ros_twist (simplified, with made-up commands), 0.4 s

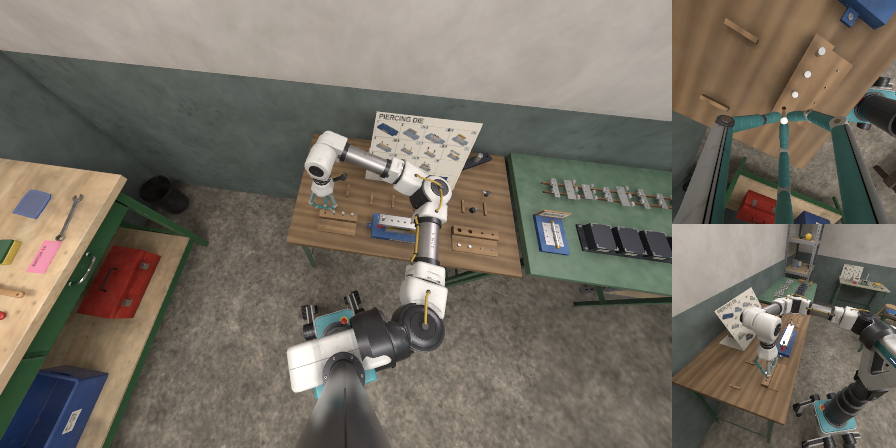R 555 -83 100, 0 0 -100, -91 40 0, 9, tips 0 -11 199, 10 6 199, -8 5 199. Base. Camera 138 -21 938, 36 -9 -93, -26 -97 0

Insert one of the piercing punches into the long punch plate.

twist: {linear: {x: -0.048, y: -0.180, z: 0.094}, angular: {x: 0.00, y: 0.00, z: 0.00}}
gripper: {position: 0.000}
thumb: {thumb_x: 0.000, thumb_y: 0.000, thumb_z: 0.000}
index: {index_x: 0.000, index_y: 0.000, index_z: 0.000}
middle: {middle_x: 0.000, middle_y: 0.000, middle_z: 0.000}
cmd_vel: {linear: {x: 0.000, y: 0.000}, angular: {z: 0.000}}
